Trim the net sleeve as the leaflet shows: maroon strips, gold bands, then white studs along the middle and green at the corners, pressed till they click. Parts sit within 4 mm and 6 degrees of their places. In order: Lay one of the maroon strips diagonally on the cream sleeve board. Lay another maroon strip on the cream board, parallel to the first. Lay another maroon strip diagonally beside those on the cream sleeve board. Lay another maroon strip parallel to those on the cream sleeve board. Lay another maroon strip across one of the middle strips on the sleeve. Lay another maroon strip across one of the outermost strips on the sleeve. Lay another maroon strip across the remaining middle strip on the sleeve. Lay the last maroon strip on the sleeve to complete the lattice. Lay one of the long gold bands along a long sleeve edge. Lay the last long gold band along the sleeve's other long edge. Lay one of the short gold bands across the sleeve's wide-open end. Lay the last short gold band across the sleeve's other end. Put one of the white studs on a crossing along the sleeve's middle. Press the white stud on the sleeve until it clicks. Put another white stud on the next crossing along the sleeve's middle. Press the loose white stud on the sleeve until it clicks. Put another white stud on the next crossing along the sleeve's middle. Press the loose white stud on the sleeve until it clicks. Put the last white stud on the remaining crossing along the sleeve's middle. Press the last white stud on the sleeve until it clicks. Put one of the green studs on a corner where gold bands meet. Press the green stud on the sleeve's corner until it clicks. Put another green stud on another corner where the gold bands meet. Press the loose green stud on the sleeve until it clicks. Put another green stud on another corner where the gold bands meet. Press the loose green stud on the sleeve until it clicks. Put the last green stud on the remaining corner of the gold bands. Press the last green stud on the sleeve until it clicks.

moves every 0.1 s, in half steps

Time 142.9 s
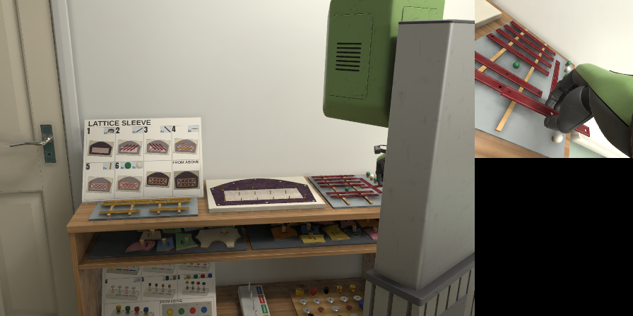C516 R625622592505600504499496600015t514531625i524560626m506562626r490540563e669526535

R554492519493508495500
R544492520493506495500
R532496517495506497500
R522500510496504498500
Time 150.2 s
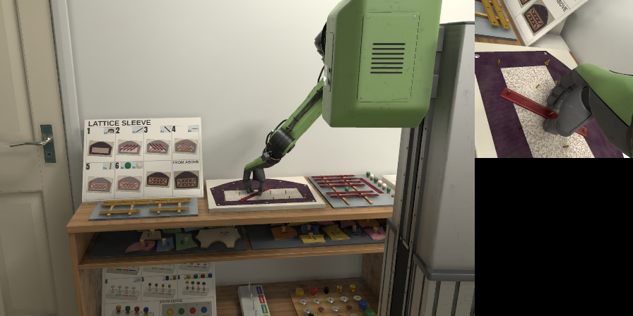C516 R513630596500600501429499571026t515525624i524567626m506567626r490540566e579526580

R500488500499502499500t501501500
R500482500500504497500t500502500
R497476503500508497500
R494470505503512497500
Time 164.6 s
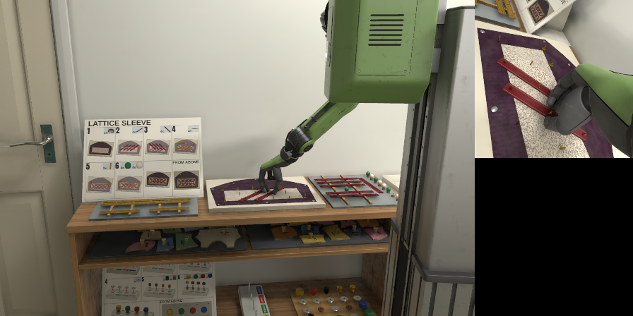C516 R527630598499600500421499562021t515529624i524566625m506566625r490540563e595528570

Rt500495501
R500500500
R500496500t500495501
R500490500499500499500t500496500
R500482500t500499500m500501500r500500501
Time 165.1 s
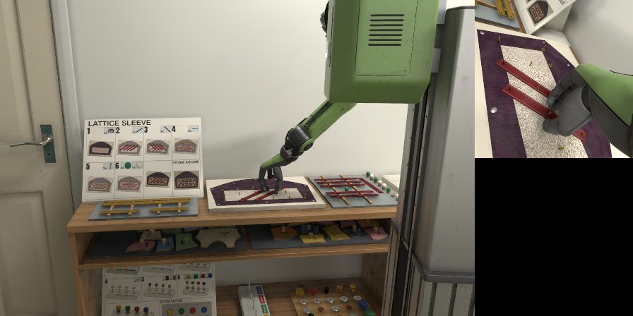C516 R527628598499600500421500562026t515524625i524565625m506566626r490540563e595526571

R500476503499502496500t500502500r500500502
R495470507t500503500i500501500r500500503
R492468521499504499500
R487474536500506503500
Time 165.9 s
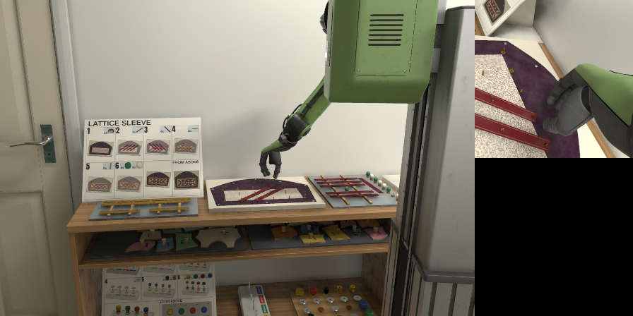C516 R530620616499600499433500574025t515527625i524566625m506567626r490540566e587514579

R583512560499528499500
R592516549497528497500
R596514545499526496500
R598510544499526496500
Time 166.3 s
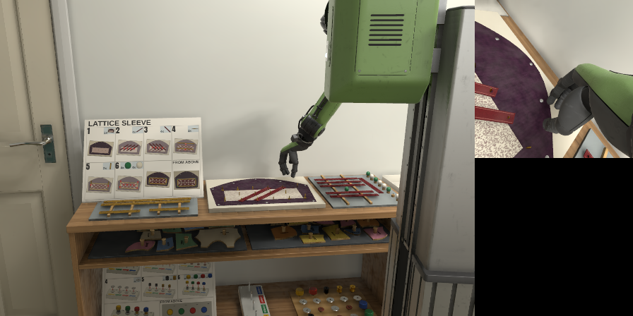C516 R549623627501600497449502586025t515527625i524566625m506567626r490540566e590515578

R598504544499528499500
R595498544500530500500
R597494540500530500500
R600494534500530500500
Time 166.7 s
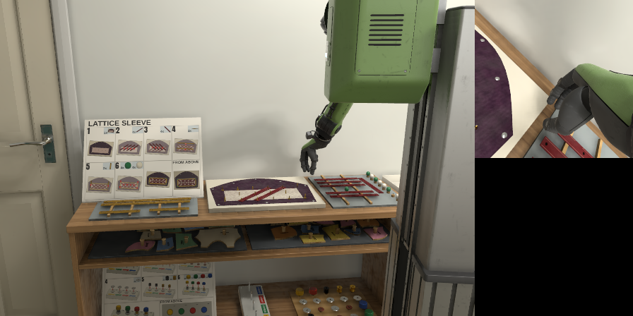C516 R570623636500600496468504595025t515527625i524566625m506567626r490540566e594515576

R602492527500528500500
R604492520500526500500
R594492513500524497500
R575494506500518497500
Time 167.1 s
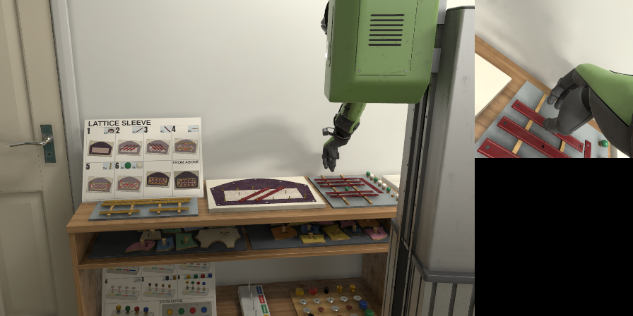C516 R590622640500600496486504599025t515527625i524566625m506567626r490540566e598515574

R545496503501510499500
R520498501
R503498500500502500500
hold
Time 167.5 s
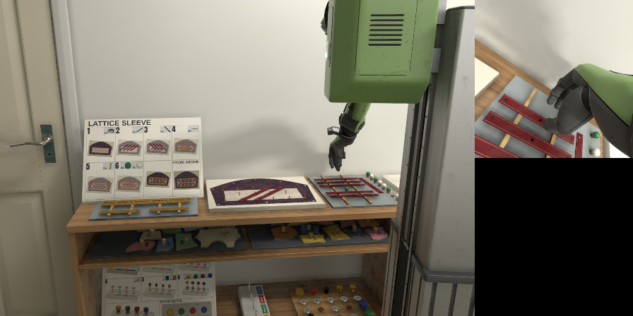C516 R594621641500600496490504599025t515527625i524566625m506567626r490540566e600516573

hold
R501514501506500500500
R503530503508500501500
R503540497508500501500
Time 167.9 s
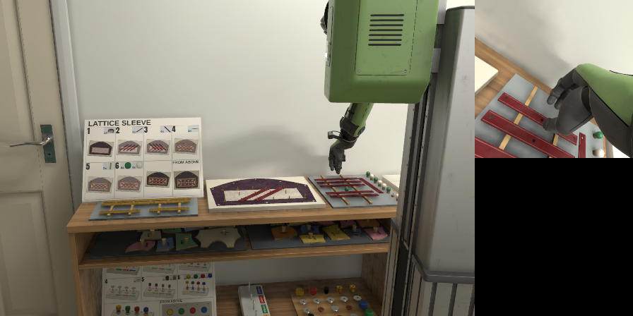C516 R594625641500600499490501599025t515527625i524566625m506567626r490540566e600520571

R502540496507500499500
R500534497506500500500
R499524499
R499516499503500500500
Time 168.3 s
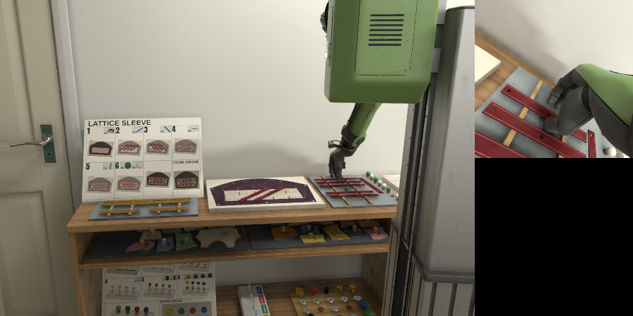C516 R594632641500600503490497599025t515527625i524566625m506567626r490540566e599530567

R500512497
hold
R500502500
hold
Rt500506500i500495500m500494500
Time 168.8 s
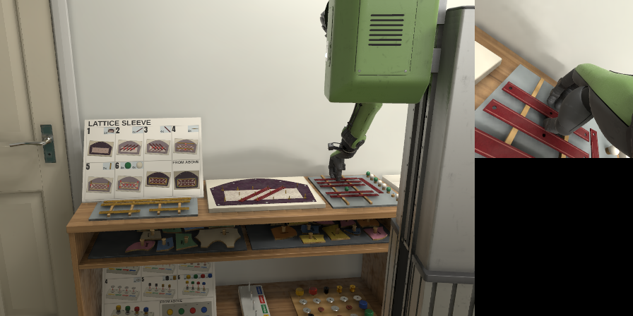C516 R594633640500600503490497599024t515527625i524566625m506567626r490540566e598532566

hold
Rt500506500i500495500m500494500
Rt500506500i500495500m500494500
Rt500502499i500499500m500499499
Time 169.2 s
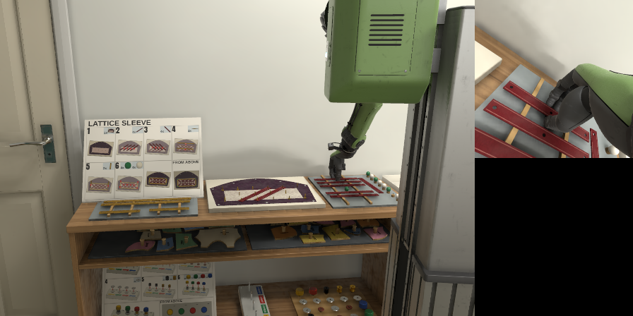C516 R594633640500600503490497599015t515531626i524561626m506560626r490540566e598532566

Rt501505498i500499499m500498498r500500499
Rr500500498
Rm500498499
Rr500500498
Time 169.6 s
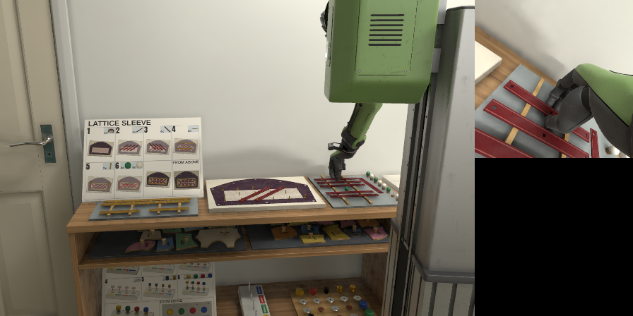C516 R594633640500600503490497599015t515531624i524562625m506561625r490540564e598532566

hold
hold
R500496500
R500492500
R500486503
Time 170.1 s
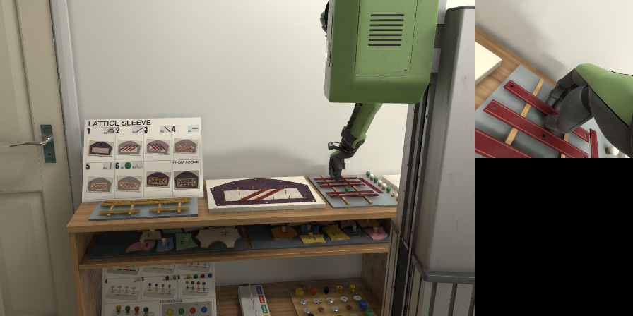C516 R594633640500600503490497599015t515532624i524562625m506561625r490540563e599531566

R499478501497500500500
R493468501496498498500
R487462503496498498500
R471468507497494500500
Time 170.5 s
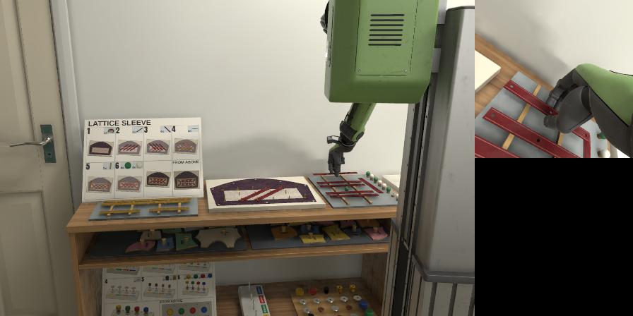C516 R593627641501600501489499599015t515532624i524562625m506561625r490540563e600523570

R454478511500490500500
R430482511501484499500
R413482508503480497500
R406488493501478499500
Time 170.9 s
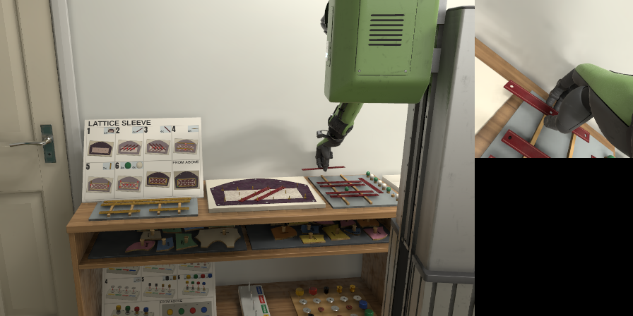C516 R580622643501600502479498598015t515532624i524562625m506561625r490540563e596518574

R407496476499478501500
R413504459496478501500t499504500i499498500
R418508447496478501500
R421508441494478502500
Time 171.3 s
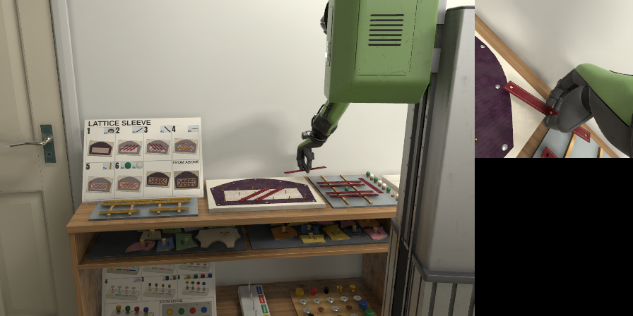C516 R561623636501600500464501593015t515531625i523562626m506561625r490540563e593515577

R422504439496478501500
R422498439497478500500
R422492439497476500500
R427492433496476498500
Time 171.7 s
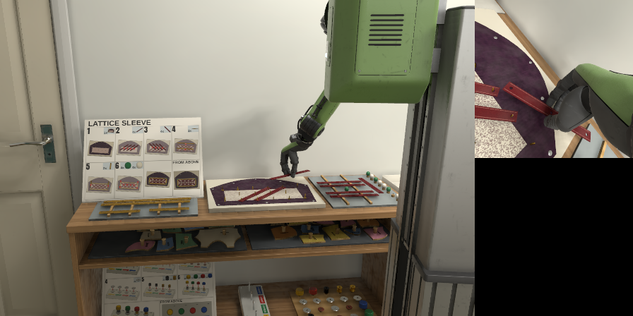C516 R545623623502600497449503586015t514531625i523562626m506561625r490540563e589512579

R436492428496476498500
R454494436496480498500
R469496453497486500500
R485498474
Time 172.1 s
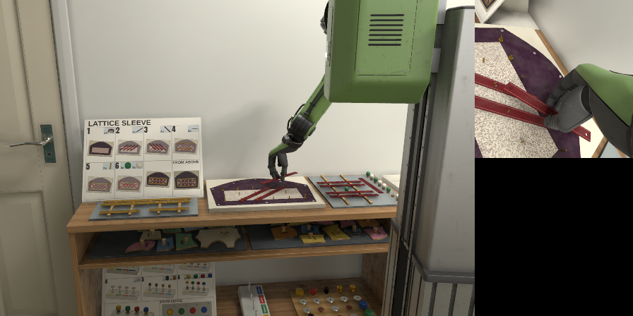C516 R535621610503600496437505578015t514531625i523562626m506561625r490540563e587510580

R495500488499498501500
hold
R501500501
B500500501
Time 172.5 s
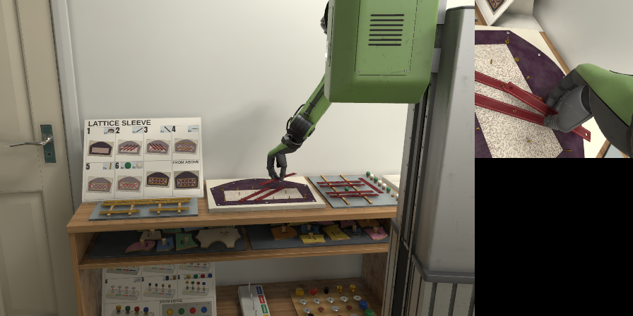C516 R534621609503600495437506577015t514531625i523562626m506561625r490540563e587510580

B500500511
B500500528
R497498497 B500500546
Rt501504498i500498499m500498500 B500500558
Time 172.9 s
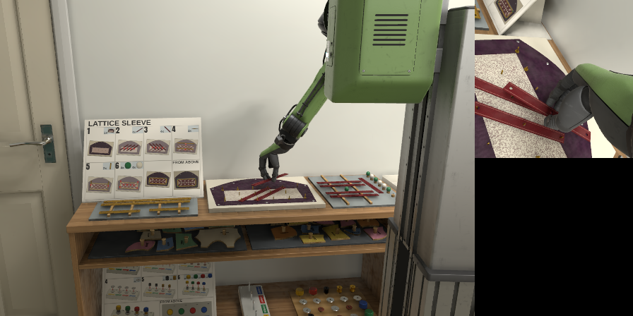C516 R524621606503600495432506573015t514531625i523562626m506561625r490540563e579510581

R496498498 B500500561
B500500556
B500500543
B500500525
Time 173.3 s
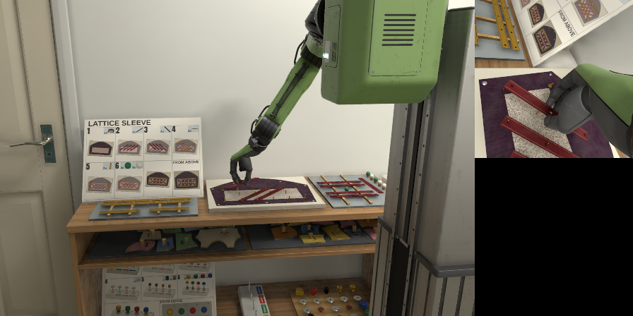C516 R500621595504600496421506561015t515531624i524562625m507561626r490540563e558510580

R503500500
R504502502
hold
hold
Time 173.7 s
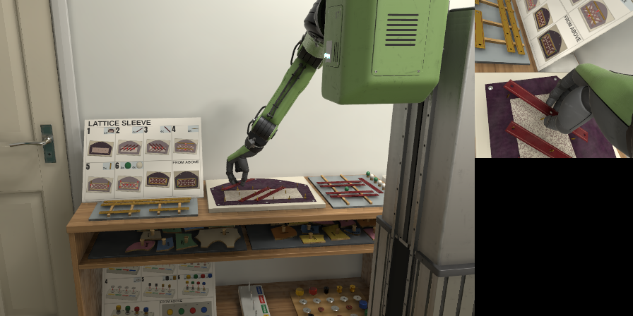C516 R499621595504600496420506560015t515531624i524562625m507561626r490540563e557510580

hold
R501508501504502502500
R503516503510502502500
R504522499510502502500
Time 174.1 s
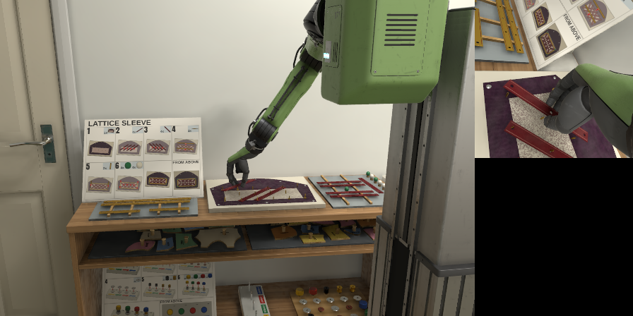C516 R499623595503600499421503561015t515531624i524562625m507561626r490540563e560514579

R503522495508502501500
R500516494506502500500
hold
hold
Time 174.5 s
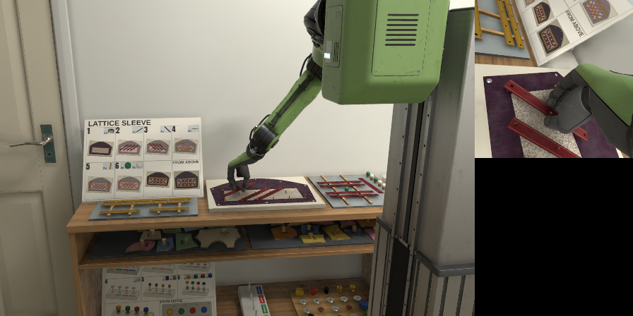C516 R499626595503600503421500562015t515531624i524562625m507561626r490540563e564521576

hold
R500502500
R500506500
R500508500
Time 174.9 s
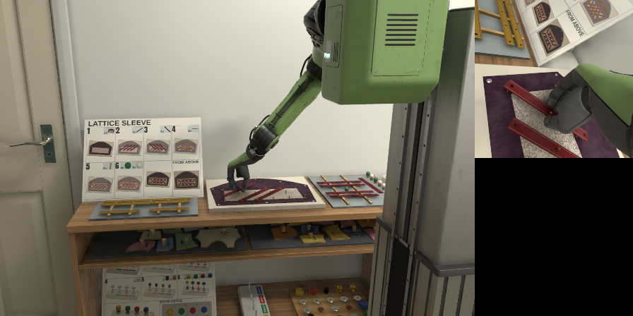C516 R499627595503600503421500561015t515531624i524562625m507561626r490540563e565522575

R500508500
R500508500501500501500
R499508499
R499508499
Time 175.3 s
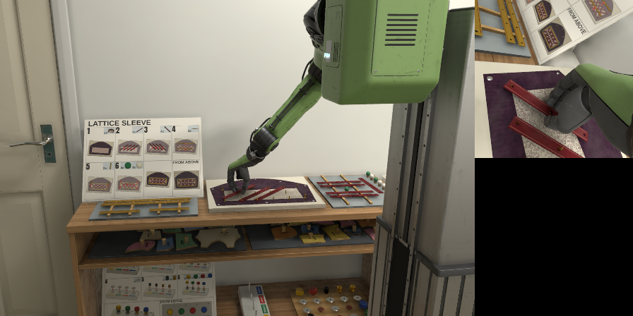C516 R499629595502600503421500562015t515531624i524562625m507561626r490540563e566524574

R500508500
R500506500
hold
hold
Rt500503500i500499500
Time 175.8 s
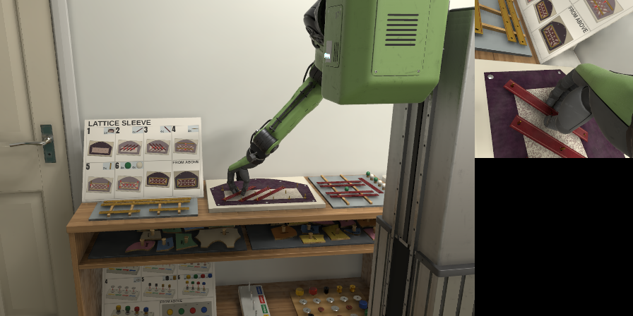C516 R499630595502600504421499561015t515531624i524562625m507561626r490540563e566526573

Rt500501500m500499500
Rt500499500i500501500m500501500
Rt500498500i500502500m500502500
Rt500496500i500504500m500504500
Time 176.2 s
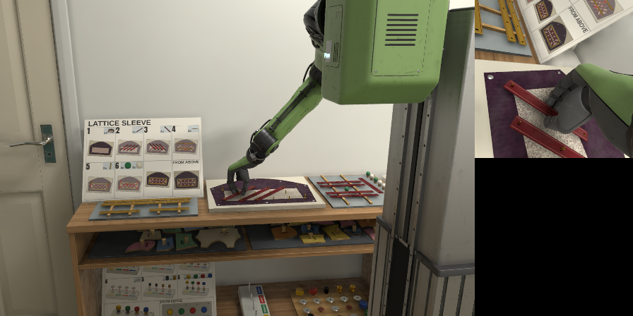C516 R499630595502600504421499561017t515531624i524563625m507563626r490540563e566526573

hold
Rt500496500
hold
hold
R500498500t500498500
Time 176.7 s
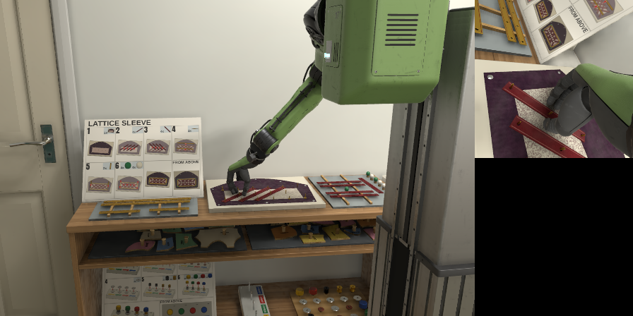C516 R499630595502600504421499561024t515527624i524566625m507566626r490540563e566526573

R500492500
R500484500t501500500m500502500r500500501
R500478500499502499500t501501500m500501499r500500502
R497472503
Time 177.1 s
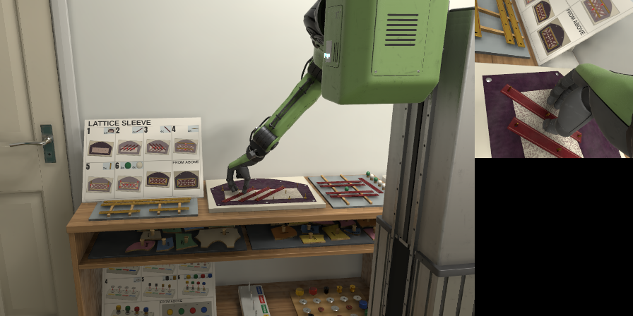C516 R499627595503600503421500562025t515526624i524566625m507567626r490540564e565522575

R492466509500504500500t500501500r500500502
R482468522501504501500
R481474536501506504500
R508488554500514503500
